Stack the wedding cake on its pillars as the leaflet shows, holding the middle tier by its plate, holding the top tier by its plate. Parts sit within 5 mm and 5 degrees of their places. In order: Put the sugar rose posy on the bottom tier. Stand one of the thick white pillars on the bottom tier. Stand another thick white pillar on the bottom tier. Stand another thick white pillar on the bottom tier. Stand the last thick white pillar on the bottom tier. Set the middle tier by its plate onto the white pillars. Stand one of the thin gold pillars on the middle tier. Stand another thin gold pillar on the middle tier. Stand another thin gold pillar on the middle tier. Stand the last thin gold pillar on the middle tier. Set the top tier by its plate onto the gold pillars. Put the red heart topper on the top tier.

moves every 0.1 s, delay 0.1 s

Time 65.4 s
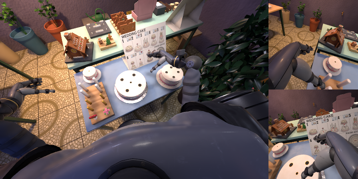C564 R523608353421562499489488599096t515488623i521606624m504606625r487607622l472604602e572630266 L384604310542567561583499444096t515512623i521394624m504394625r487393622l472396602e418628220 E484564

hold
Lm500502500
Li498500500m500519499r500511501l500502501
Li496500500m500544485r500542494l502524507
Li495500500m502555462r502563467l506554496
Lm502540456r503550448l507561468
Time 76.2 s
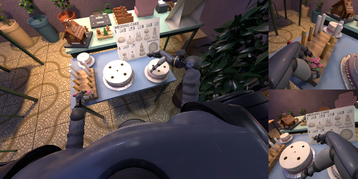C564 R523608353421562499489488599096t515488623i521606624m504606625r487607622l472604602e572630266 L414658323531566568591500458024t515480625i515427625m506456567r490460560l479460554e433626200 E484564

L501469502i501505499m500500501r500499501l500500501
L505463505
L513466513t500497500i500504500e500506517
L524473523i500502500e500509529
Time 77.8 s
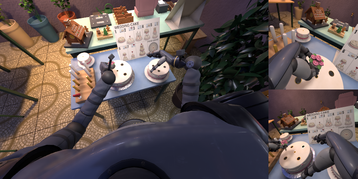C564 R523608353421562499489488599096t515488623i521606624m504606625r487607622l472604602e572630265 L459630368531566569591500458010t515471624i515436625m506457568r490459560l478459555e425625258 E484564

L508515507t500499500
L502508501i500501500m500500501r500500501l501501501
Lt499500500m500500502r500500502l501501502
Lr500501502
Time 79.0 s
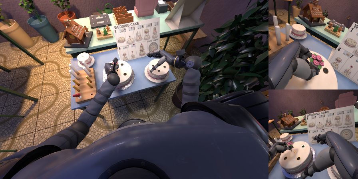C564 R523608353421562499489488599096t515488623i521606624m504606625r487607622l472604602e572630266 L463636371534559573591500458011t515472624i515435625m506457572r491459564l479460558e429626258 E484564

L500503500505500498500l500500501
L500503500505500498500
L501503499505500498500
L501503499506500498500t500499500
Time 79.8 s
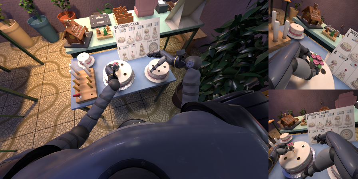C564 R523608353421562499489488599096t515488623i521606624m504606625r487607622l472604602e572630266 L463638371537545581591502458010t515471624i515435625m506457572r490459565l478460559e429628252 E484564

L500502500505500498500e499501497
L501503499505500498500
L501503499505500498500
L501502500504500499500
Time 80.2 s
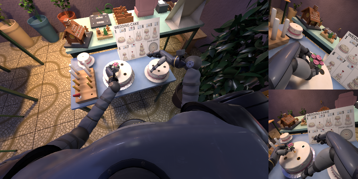C564 R523608353421562499489488599096t515488623i521606624m504606625r487607622l472604602e572630266 L463639371538538585591502458010t515471624i515435625m506457572r490459565l478460559e429628251 E484564

L500501500
hold
hold
hold
L501502500
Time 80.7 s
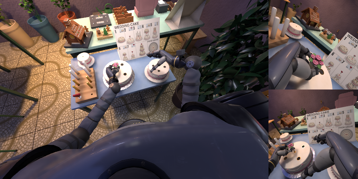C564 R523608353421562499489488599096t515488623i521606624m504606625r487607622l472604602e572630266 L463639371538535586591503458010t515471624i515435625m506457572r490459565l478460559e430629250 E484564

L501505500
L501506500
L500505500
L500505500
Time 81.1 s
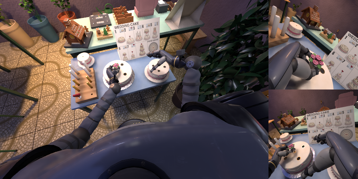C564 R523608353421562499489488599096t515488623i521606624m504606625r487607622l472604602e572630266 L464641371538535586591503458010t515471624i515435625m506457572r490459565l478460559e430629250 E484564

L500505500499500500500
L500505500495500502500
L500505501490500504500
L500504501488500506500
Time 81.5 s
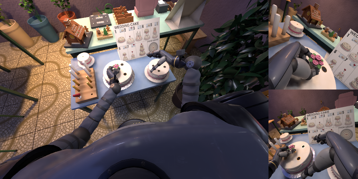C564 R523608353421562499489488599096t515488623i521606624m504606625r487607622l472604602e572630266 L464644371537540584591503458010t515471624i515435625m506457572r490459565l478460559e431629250 E484564

L500505501487500506500e498496512
L501506500487500505500t500501500i500498500e499495513
L501505501489500505500
L500504500491500504500t500499500i500501500
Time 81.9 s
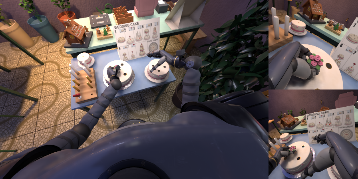C564 R523608353421562499489488599096t515488623i521606624m504606625r487607622l472604602e572630266 L464647371533558575591502458011t515472624i515434625m506457572r490459565l478460559e430628255 E484564

L500503500493500503500t500501500i500499500
L500501500496500502500t500504500i500496500m500500501
Lt500511501i500490500r500500501l500501501
L500500500t500514500i499486500m500500502
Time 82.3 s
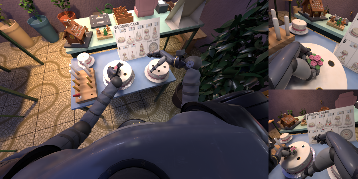C564 R523608353421562499489488599096t515488623i521606624m504606625r487607622l472604602e572630265 L464648371531565569591502458015t515474624i516432626m506457573r490459565l478460559e431627258 E484564

hold
Lr500500501
Li500498500l501500500
Lt500501500
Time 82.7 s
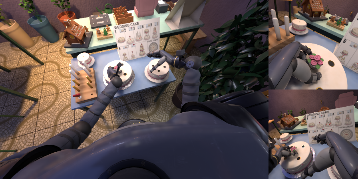C564 R523608353421562499489488599096t515488623i521606624m504606625r487607622l472604602e572630266 L464648371531565569591503458034t515487624i515419626m506457574r490460566l479461560e431627258 E484564

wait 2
L496489493t500502500i500498500
L491478485t500495500i500504500
L483475481i500505500
L474478482e475499487
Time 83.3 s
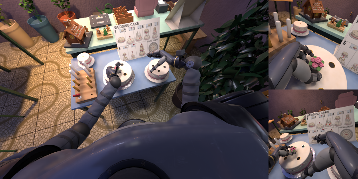C564 R523608353421562499489488599096t515488623i521606624m504606625r487607622l472604602e572630265 L462644368531565570591503458035t515488624i515419626m506457575r490460566l479461560e429627255 E484564

L462484486t500496500i500504500e467496486
L453489489t500497500i500505499m500500499r500500499e463494483
L449492489500500499500t500499500i500502500m500499500r501500500e462492481
L448492489t500498500i500504500m500499499e462489480
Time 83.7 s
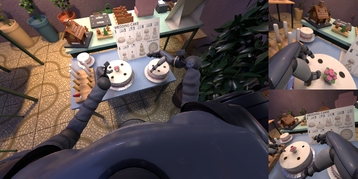C564 R523608353421562499489488599096t515488623i521606624m504606625r487607622l472604602e572630266 L447636361530565570591502458025t515482624i515425625m506457574r490460566l479461560e417626249 E484564

L447491489t500499500i500499500m500499500e463486480
L447491489r499500500e464484480
L448492489m500500501r499500500e465481480
L448493490500500499500e466479480
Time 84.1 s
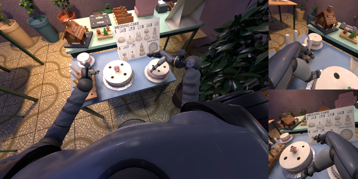C564 R523608353421562499489488599096t515488623i521606624m504606625r487607622l472604602e572630266 L424633357531565570591502458024t515480624i515426625m506456574r490460566l479461559e401620240 E484564

L447492490e467477480
L447492489e469475480
L448492489e471473480
L448493490e473471482
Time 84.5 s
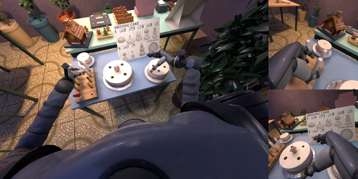C564 R523608353421562499489488599096t515488623i521606624m504606625r487607622l472604602e572630266 L401629352532564570591501458025t515480624i515425625m506456575r490460566l479461559e386610231 E484564

L448495491500499499500
L450498493
L465507499
L482514505
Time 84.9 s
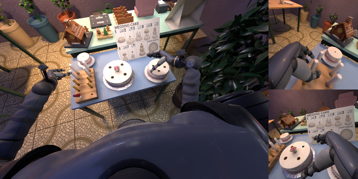C564 R523608353421562499489488599096t515488623i521606624m504606625r487607622l472604602e572630266 L379627349532564570591500458025t515480624i515425625m506456575r490460566l479461559e376599225 E484564

L494511505
L499504502
hold
hold
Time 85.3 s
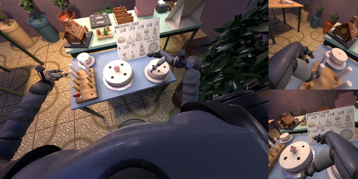C564 R523608353421562499489488599096t515488623i521606624m504606625r487607622l472604602e572630265 L374631350532564570591500458025t515480624i515425625m506456575r490460566l479461559e377599225 E484564

L500500500
hold
hold
L501500501
hold
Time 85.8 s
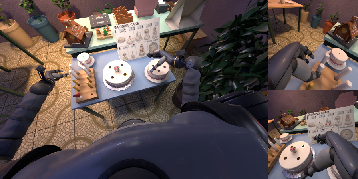C564 R523608353421562499489488599096t515488623i521606624m504606625r487607622l472604602e572630266 L375631350532564570591500459025t515480624i515425625m506456575r490460566l479461559e377599225 E484564

hold
hold
L502507506t500496500i500504500
L505514511500501500500
L506516513i500504500
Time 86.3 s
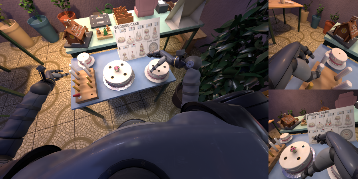C564 R523608353421562499489488599096t515488623i521606624m504606625r487607622l472604602e572630266 L375632351532564570591500458024t515480624i515426625m506456575r490460566l479461559e378600227 E484564

L506513512t500497500i500503500m500500499r500500499
L505511511t500499500i500501500m500501500r501500500
L505509509t500497499i500503499m500500499r500500499
L503505506t500501500i500500501m499500500r500500501
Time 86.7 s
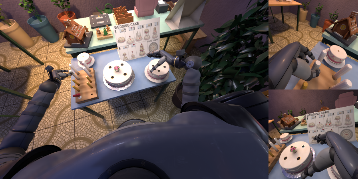C564 R523608353421562499489488599096t515488623i521606624m504606625r487607622l472604602e572630266 L377638356532564569591500458017t515476624i515430625m507456574r490460566l479461559e381605232 E484564

Li500500501
L500500500m500500501
Lt500497500i500505499
Lt500496500i500507499
